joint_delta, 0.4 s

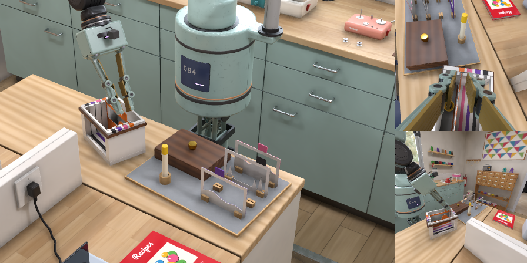R joints 14 34 138 85 34 -164, 599 47 165, 21 52 -83, 92 -38 0, 22. Torso joints 220. Base. Camera 1878 1107 1210, -70 -44 -57, -54 84 2

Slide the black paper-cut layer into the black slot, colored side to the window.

R507467463302543608500
